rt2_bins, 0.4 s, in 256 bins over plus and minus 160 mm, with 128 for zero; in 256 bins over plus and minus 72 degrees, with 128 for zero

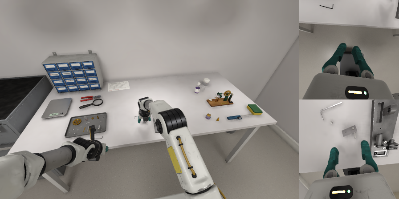R 622 -79 816, 22 1 -97, 7 -100 1, 56. L 388 150 916, 49 -11 -86, -21 -98 1, 15. Camera 26 -13 1493, 76 -13 -64, -17 -99 0

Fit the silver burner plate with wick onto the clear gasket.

0 150 126 115 128 130 137 57 128 128 128 128 128 128 202
